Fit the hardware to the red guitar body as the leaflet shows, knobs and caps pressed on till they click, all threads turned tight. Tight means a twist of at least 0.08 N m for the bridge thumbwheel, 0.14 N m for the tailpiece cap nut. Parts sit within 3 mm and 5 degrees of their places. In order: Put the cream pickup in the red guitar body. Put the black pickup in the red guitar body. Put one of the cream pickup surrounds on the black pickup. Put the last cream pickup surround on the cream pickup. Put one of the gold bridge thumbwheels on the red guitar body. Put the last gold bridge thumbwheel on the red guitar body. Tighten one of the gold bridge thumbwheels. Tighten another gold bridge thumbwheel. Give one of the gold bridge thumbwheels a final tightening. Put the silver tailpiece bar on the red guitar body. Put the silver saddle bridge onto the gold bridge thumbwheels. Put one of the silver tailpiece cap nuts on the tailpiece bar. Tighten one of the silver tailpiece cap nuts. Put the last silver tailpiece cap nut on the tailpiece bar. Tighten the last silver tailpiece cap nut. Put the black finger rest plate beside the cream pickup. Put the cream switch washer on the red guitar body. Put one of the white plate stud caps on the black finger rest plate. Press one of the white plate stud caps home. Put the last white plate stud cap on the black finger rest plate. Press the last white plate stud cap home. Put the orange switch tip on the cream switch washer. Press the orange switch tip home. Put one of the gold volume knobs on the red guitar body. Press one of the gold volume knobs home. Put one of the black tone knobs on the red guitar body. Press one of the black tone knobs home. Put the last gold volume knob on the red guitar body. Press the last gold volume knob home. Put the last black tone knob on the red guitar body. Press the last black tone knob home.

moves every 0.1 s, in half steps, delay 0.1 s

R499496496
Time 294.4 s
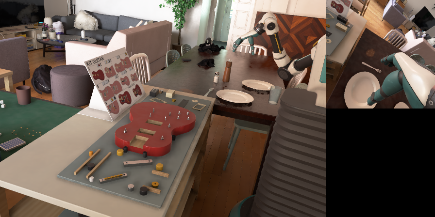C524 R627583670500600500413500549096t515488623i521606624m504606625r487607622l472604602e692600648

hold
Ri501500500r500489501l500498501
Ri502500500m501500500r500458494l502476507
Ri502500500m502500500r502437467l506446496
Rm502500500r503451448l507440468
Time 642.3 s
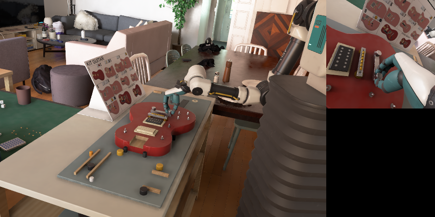C524 R519636544499600499430500571011t514533624i524560626m505560625r490542556l478542551e618597520

R500494498502620498500
R500496498502620498500
R500494498501620496500
R502494498501618496500
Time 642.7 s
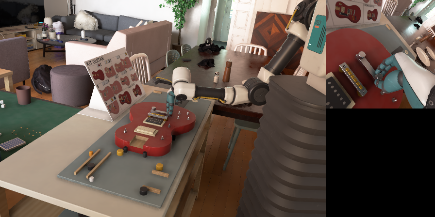C524 R519636544498600500503501600011t514533624i524559626m505559625r490542556l478542551e602592511

R502494498499600496500
R502494498500574498500
R502492498500542498500
R504492497500520498500
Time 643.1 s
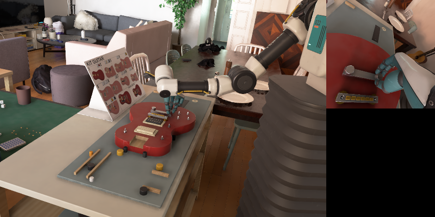C524 R518636544499600501560500580011t513533624i524559626m505560625r490542556l478542551e584581511

hold
hold
hold
hold
hold
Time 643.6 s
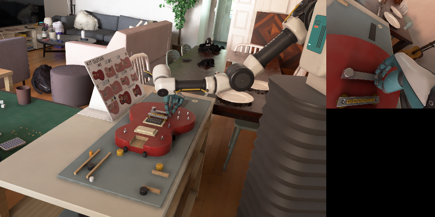C524 R519636544500600500564500577011t514533624i524559626m505560625r490542556l478542551e582579511

R504492497
hold
hold
R504492497500494500500t502510497i499494498m500496499r500501500
R504492497500484500500t500502500i500499500m500499500r500501500
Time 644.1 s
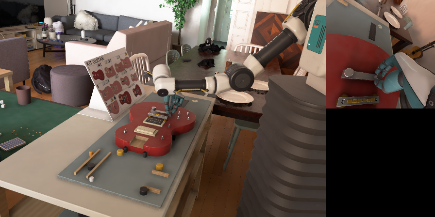C524 R519636544500600500564500577011t514533624i524559626m505559625r490542556l478542551e582579511

R504492497500458500500t500498500i500502500m500502500r500499500
R504494497500430500500t499497500i500503500m500504500r500499500
R504496497500402500500t500494499i500508499m500507499r500499501l500499501
R504498497500384500500i499507499m500507500r500499502l501497503
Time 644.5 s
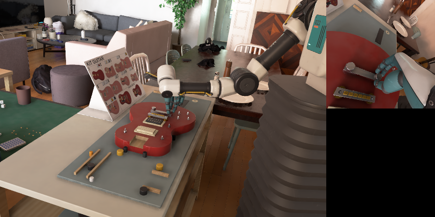C524 R519635544500600500541500591017t514530625i524563626m505562625r490542556l478542551e588584510

R504498497500374500500t501497500i500504499m501503500r500499506l500499504
R504498499500372502500r500499504l500499503
R502498500500370502500i500499500l500500505
R502498500500372502500r499501504
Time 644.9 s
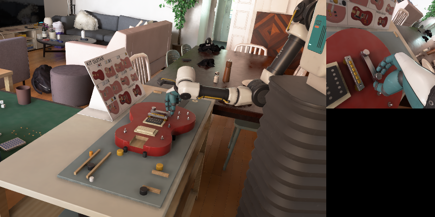C524 R519635544501600499462501593027t515526624i524568625m506568625r490540561l478540554e608594513

R502498500500378502500l501500504
R502498500500382502500
R502498498500384500500r500500502
R500498498498386500500
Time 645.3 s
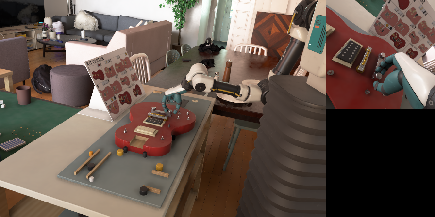C524 R520635544500600501406500533027t515526624i524568625m506567625r490541565l479539559e621597528

R500498498498388500500r500499501
R500498500496390501500
R500498500498388498500
R500496500498388498500
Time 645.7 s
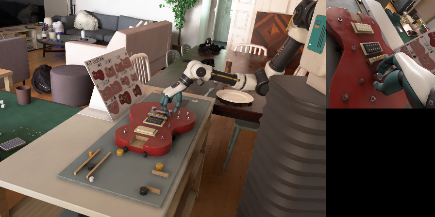C524 R520635544500600502409500458027t515526624i524568625m506567625r490540566l479539560e620591546

R498494498498388498500
R498494498498388498500
R500494498498386498500
R501494496497400496500
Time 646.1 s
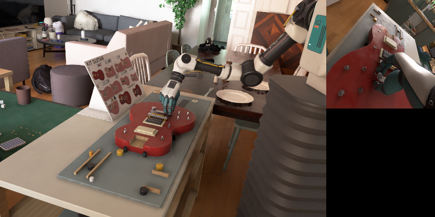C524 R519635545499600502463501407027t515526624i524568625m506567625r490540566l479539560e603583550

R501494496497424496500
R503494495497456496500
R506494497500480498500
hold
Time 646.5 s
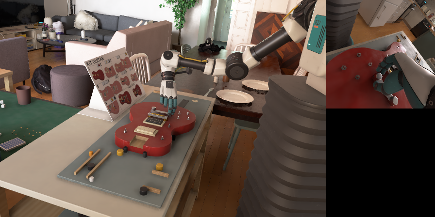C524 R519635544499600500516500401027t515526624i524568625m506567625r490540566l479539560e586576543

hold
R502496498
Rt500505500i500496500m500495500
hold
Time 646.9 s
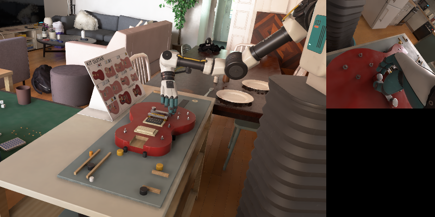C524 R519635545500600500518500402027t515526624i524568625m506567625r490540566l479539560e585575543

Rt500505500i500496500m500495500
Rt500504500i500496500m500495500
Rt500500499i500496500m500495500
Ri500496500m500500499
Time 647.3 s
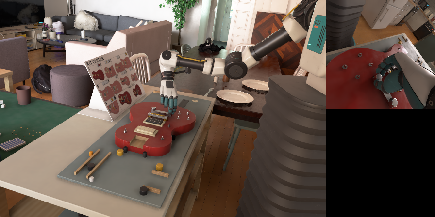C524 R519635544500600500518500402017t515530625i524563625m506562626r490540566l479539560e585575543

Ri500495500m500501499
Rt500507499i500499500m500496499
Rt501513497i499497498m500493498r500500497l500500497
Rt501511498l501500497
R502496498500506500500t501511497i499496498m499493497r500500497
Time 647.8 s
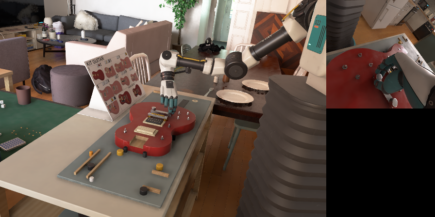C524 R519635544500600500518500402014t515531624i524560625m506561626r490540565l479539559e585575543

R502496498500524500500t501511497i499495498r500500497l501501497
R502498500500548500500
R504498499500582502500r500500497l500500498
R504496499500606502500t501511497r500501497l500500498
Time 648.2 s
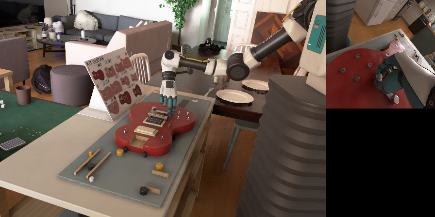C524 R519635544500600501503501400013t515532624i524560625m506560625r490540561l479540555e589578545

R504496497498614502500t501512496i499493498m500492497l500500498
R504496497498612502500t502514496i499492498r500501497l500501498
R504496497500610502500t502515496m500490496r500501498l500501498
R503496495500610502500
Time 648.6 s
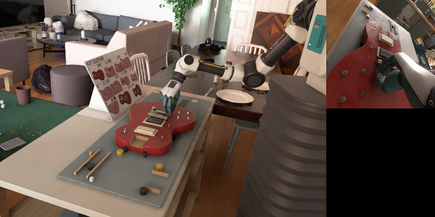C524 R519635545500600500435500424013t515533624i524561625m506561626r490541558l479540553e611586551

R501496496500610502500r500501499l500501499
R501496496500610502500
R501496496500610500500
R502498498502610500500
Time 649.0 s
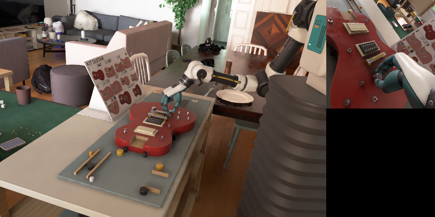C524 R519635544500600499401500488012t514533624i524561625m506561626r490542556l478542551e622594540

R502498498502614500500
R501496496504618499500i498491497r500501499
R501496496502618500500
R502496498502620498500
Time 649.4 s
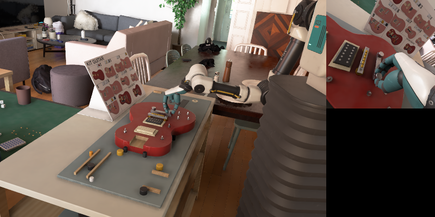C524 R519635544499600499420500561012t515534624i524561625m506561626r490542556l478542551e618597521

R502496498502622498500
R500496498502620498500
R502496498502618498500
R502496498502618498500
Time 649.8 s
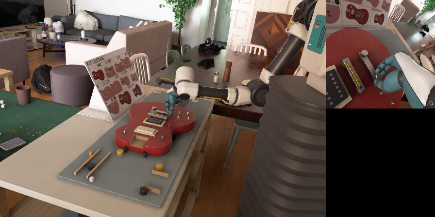C524 R519635544499600499490501599012t515533624i524561625m506560626r490543556l478542551e602592511

R502494498502604500500
R502494498502580500500
R504494497500548500500
R504494499500522500500t501509497i498493498m500493497
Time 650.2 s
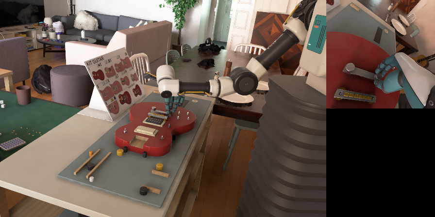C524 R519635544500600500556500583012t515533624i524560625m506560626r490543556l478542551e584581511

hold
Rt501511497
Rt501514496
R501496496500498500500t501510497i499495498m500495498
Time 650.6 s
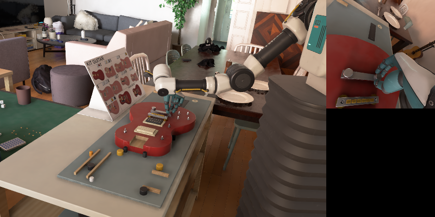C524 R519635544500600500564500577013t516532624i524560625m506559626r490543556l478542551e582579511

R501496496500494500500t500503499i500498499m500499499
R502496498500482500500t500498500i500501500m500501500
R502496498500454500500t500496500i500503500m500503500
R502496498500424500500t500494500i500505500m500506500r500500501
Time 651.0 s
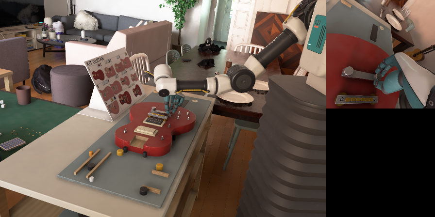C524 R519635544500600500557500582016t516530624i524562625m506561626r490543556l478542551e583580511

R504496497500398500500i499506500m500507499r500499502l500499501
R504496497500382500500t499498500r500498506l501498505
R504498499500374502500i500501500m500502500r500499504l500499504
R502496500500372502500r500499506l500499503
